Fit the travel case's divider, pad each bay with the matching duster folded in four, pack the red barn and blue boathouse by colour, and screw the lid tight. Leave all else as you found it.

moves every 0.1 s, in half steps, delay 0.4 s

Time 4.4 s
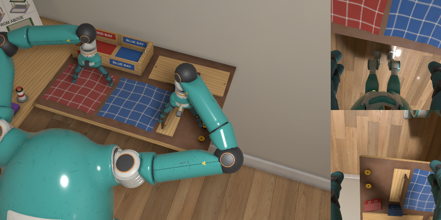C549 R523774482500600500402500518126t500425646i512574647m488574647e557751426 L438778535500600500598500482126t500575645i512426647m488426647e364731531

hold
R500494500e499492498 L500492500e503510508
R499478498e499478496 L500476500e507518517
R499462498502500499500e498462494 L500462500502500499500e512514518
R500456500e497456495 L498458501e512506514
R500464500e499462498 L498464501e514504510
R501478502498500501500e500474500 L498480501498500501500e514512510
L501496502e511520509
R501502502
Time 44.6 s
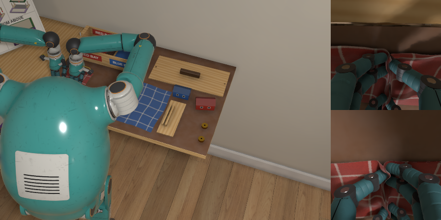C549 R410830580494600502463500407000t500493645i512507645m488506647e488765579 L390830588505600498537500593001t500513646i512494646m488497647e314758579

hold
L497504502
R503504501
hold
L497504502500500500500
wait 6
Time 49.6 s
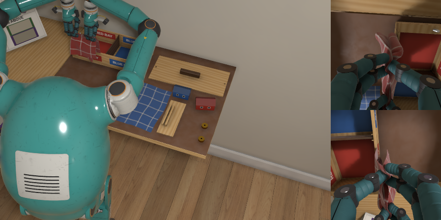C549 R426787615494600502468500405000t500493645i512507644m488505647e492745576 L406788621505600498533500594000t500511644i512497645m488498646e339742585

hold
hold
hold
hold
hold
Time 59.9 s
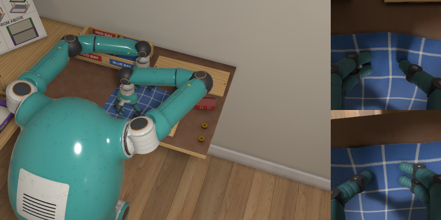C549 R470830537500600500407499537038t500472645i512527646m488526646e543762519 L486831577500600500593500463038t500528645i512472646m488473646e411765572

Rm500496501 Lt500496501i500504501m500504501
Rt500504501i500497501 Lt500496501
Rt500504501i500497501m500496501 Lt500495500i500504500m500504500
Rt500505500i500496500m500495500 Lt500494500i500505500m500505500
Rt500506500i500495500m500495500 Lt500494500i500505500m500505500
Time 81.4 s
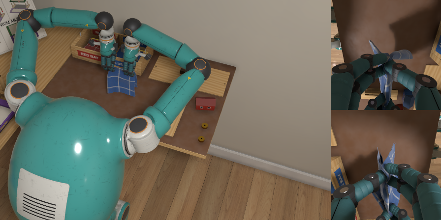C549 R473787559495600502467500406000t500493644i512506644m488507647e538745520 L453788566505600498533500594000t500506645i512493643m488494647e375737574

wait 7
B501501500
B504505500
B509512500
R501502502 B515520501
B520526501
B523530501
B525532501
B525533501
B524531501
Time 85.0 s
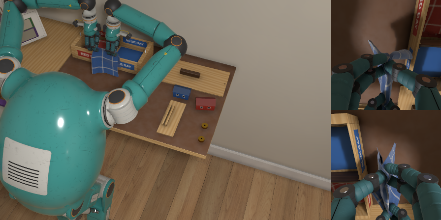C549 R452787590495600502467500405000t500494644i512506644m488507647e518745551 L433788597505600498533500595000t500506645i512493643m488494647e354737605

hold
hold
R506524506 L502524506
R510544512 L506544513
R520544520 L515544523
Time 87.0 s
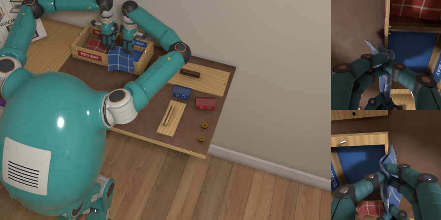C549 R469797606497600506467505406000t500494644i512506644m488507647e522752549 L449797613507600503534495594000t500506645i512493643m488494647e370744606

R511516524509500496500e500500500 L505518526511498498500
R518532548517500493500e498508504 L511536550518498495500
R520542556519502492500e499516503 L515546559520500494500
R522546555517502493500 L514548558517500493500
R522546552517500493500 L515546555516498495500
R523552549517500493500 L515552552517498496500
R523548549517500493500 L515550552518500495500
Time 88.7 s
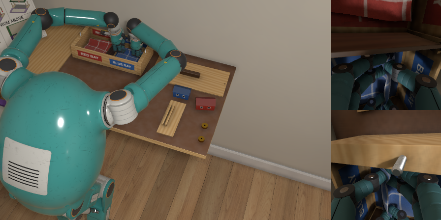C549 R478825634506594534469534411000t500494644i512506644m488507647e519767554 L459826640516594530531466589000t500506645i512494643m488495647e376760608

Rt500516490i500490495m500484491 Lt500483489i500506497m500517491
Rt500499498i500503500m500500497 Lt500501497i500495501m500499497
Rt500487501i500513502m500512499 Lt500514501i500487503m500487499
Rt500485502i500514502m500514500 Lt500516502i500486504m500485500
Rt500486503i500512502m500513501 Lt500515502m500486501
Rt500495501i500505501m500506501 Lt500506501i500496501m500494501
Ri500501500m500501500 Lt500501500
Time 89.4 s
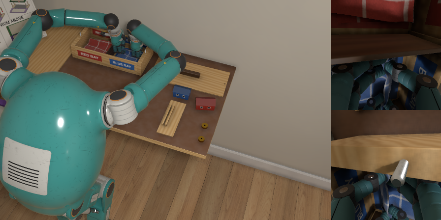C549 R478826634506594534469534411000t500492643i512508644m488508646e519767553 L459826641516594530531466589000t500507643i512491644m488493646e376760608

R500494500 L500494500
R497462495497500499500 L498462494498500501500t500499500e499472498
R495426489494500502500 L497426488494500502500t500499500
R495408482492500503500e501446497 L492406481492502503500
R498410475492500503500 L486410478492502503500
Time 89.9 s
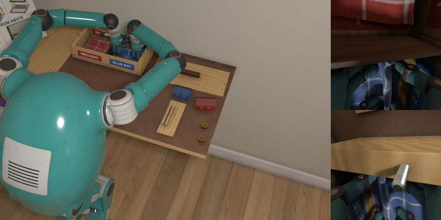C549 R479826634506594534469534411025t500478646i512520646m488520647e519767553 L458826641516594531531466589025t500522646i512480647m488480647e376760608

R503424457489500505500 L469426468488500503500
R509442437483500507500 L453442457483500507500
R514452424481500508500 L441452450481500508500
R514462424481500508500 L441462450481500508500
R509480451486500504500 L462480468486500504500
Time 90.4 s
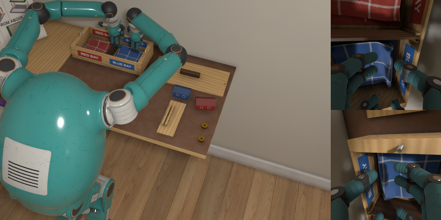C549 R478806629505596529468529410024t500478646i512520646m488520647e521755551 L456806636515596525532471590024t500521646i512480647m488480647e372748607

R503494483 L486492490
hold
hold
R533498471497504499500t500496500i500505500m500504500 L522506471499494503500t500504500i500497500m500496500
R569496440496508501500t500487500i500513500m500513500e552492437 L541514442498490504500t500512500i500488500m500488500
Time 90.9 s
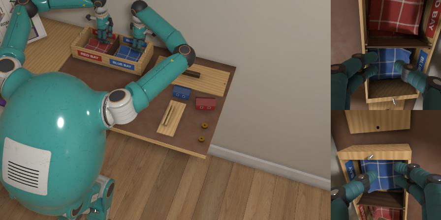C549 R481796612500599516467515407024t500478646i512520646m488520647e527752545 L443797625510599512533486593024t500521646i512480647m488480647e363743607

R586496427494510502500t500480500i500521500m500520500e557486419 L552516430495488503500t500520500i500480500m500480500
R583496426494510502500t500483500m500517500e549488422 L550514431495488503500t500518500i500481500m500481500
R580496428493510500500m500511500 L549516432493488504500
R580492428494510502500 L549514432494488502500
R580496428494510502500 L550516431495488503500
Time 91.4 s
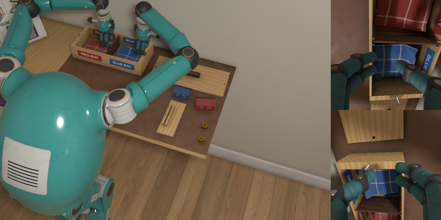C549 R490796604500599513464512408040t500470646i512528647m488528647e535750534 L449798618508599511528488595039t500529646i512473647m488473647e370743606

R580494428493510500500 L550514431495490503500
R581494427493510500500 L549516432495488503500
R580494428493510500500 L547518433494488502500
R580496428493510500500 L547522433494488502500
R580496428494510502500 L548524435494488502500
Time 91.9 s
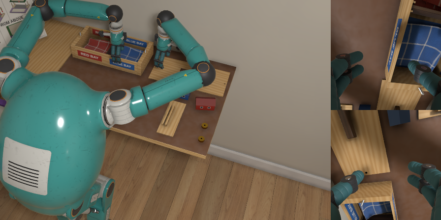C549 R512794585500600508455507411067t500457646i512541646m488542647e545748512 L462803599503600506518493598069t500543646i512457647m488457647e386744602

R582496429494510502500 L548526435495490503500
R576494433493510500500 L544526440497490502500
R546496458 L525518462
L507506488497498499500
R500500500
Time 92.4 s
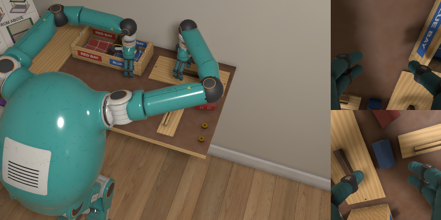C549 R534793566500600502447502415067t500457646i512541646m488542647e548745489 L475808581500600501507498600069t500543646i512457647m488457647e402747595

L499500503
hold
B500498500
B500494500
B501490500
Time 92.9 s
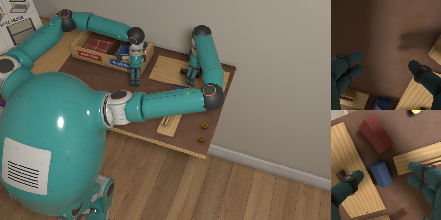C549 R542793558500600500444500417067t500457646i512541646m488542647e547744484 L479811575500600500503500600069t500543646i512457647m488457647e406749593

B502486500
R503502501 B502482500
B502478500
B502475500
B502472500
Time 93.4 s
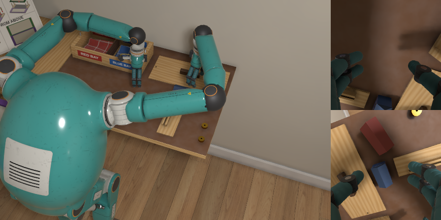C549 R545792558500600500444500417067t500457646i512541646m488542647e551744483 L482811574500600500503500600069t500543646i512457647m488457647e410749592

B503470500
B503468499
B504465499
B504463500
B504462500
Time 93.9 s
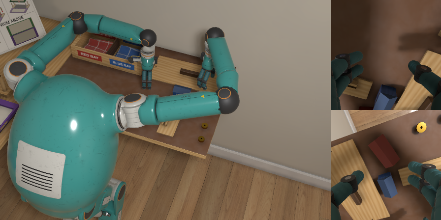C549 R558793555500600500444500417067t500457646i512541646m488542647e564744480 L495811570500600499503501600069t500543646i512457647m488457647e423749588

B503462500
B503462500
B504462500
B504462499
B504463499
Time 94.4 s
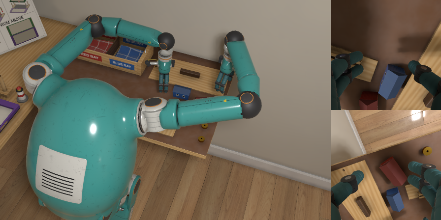C549 R577793550500600500444500417067t500457646i512541646m488542647e584744475 L514811566500600499503501600069t500543646i512457647m488457647e443749584

B503464500
B503466500
B503469500
B503471500
B503474500
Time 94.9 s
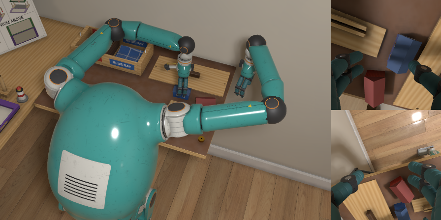C549 R597793545500600500444500417067t500457646i512541646m488542647e603744470 L534811561500600500503500600069t500543646i512457647m488457647e462749579

B502478500
B502481500
B501484500
B501488500
B501493500
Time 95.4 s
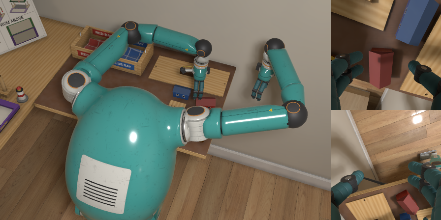C549 R613793541500600500444500417067t500457646i512541646m488542647e618744466 L549811557500600500503500600069t500543646i512457647m488457647e477749575

hold
hold
hold
hold
hold
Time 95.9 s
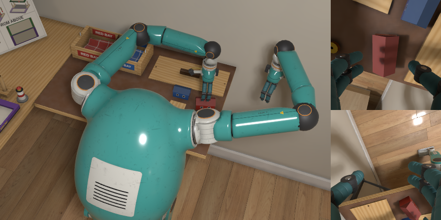C549 R619793539500600500444500417067t500457646i512541646m488542647e623744465 L556811555500600500503500600069t500543646i512457647m488457647e482749574

hold
hold
L508526494
L518554491500502500500
L515566490
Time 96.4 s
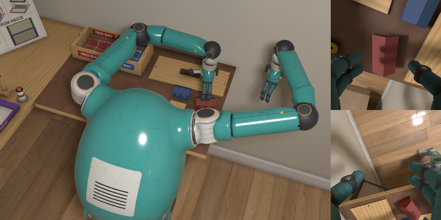C549 R619793539500600500444500417067t500457646i512541646m488542647e623744465 L555811555500600500503501600069t500543646i512457647m488457647e482749574

L507562496
L500550500502500499500
L498536501
L500520500
hold
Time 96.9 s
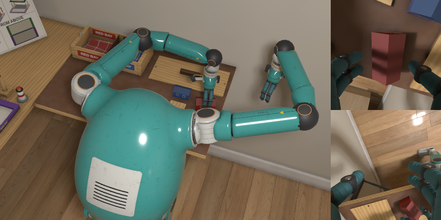C549 R619793539500600500444500417067t500457646i512541646m488542647e623744465 L558824554500600500504500600069t500543646i512457647m488457647e486756572

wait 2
Rt500501500i500499500m500499500 Lt500495500i500505500m500505500
hold
Lt500495500
Lt500495500i500505500m500505500
Lt500495500i500505500m500505500
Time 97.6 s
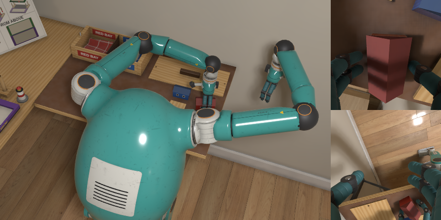C549 R619793539500600500444500417067t500457646i512541646m488542647e623744465 L558829554500600500505500600069t500543646i512457647m488457647e486758573

Lt500495500i500505500m500505500
Lt500495500i500506500m500506500
Lt500495500i500506500m500506500
Lt500494500i500506500m500506500
Lt500496499i500503499m500503499
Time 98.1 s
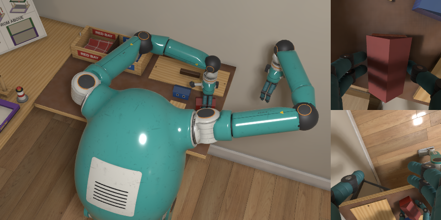C549 R619793539500600500444500417066t500458646i512541646m488541647e623744465 L558829554500600500505500600053t500535646i512465647m488465647e486758573

Lt500490497i500507498m500507498
Lt500483495i500512497m500512497
R481504508500498500500 L500480500t500482495i500513497m500513497
R448510520500496500500 L498446501i500514497m500514497
R425516528500492500500 L481422508
R417518531500492500500 L453422516
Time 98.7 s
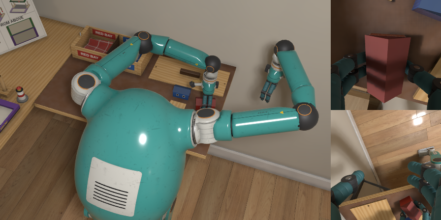C549 R619793539500600500444500417066t500458646i512541646m488541647e623744465 L558829554500600500504500600045t500531645i512469647m488469647e486758573

R416518532500492500500 L430436525
R417516533500492500500 L416450529
R418518532501492502500 L407464533
R418518532501492502500e493510562 L403472535
R417518531500492500500 L402476533
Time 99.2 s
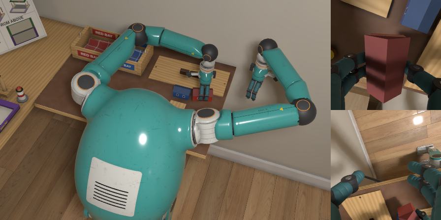C549 R600797546500600500449500414066t500458646i512541646m488541647e624747475 L549812557500600500504500600044t500531645i512469647m488469647e476748578

R417516531500492500500 L402476533
R417518531500492500500 L401478534
R417518531501494502500 L402478533501500502500
R417518531501494502500 L402478533e397484501
R420516531500492500500e466510573 L403476535
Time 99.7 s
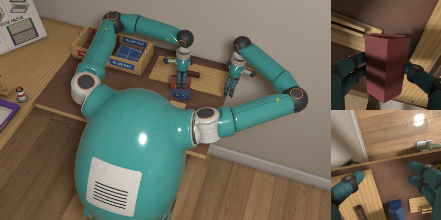C549 R578801554501600500455500411066t500458646i512541646m488541647e621751494 L523803566500600500504500600044t500531645i512469647m488469647e450743587

R418516532500492500500e459510575 L402476536
R417518531500492500500e455512573 L402476533
R417520531501492502500e453512567 L402478533
R419516530501492502500 L402476533
R419516530500492500500 L402476533
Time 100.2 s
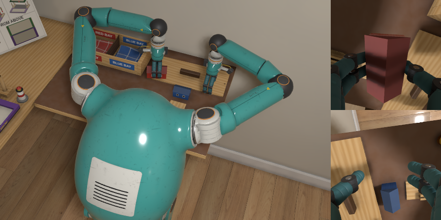C549 R556806562500600500461500408066t500458646i512541646m488541647e613755514 L497797575500600500504500600044t500531645i512469647m488469647e422740586

R417518531500492500500 L402478533
R437514525501494502500 L425482528
R469506511 L463490513
L494498502
hold
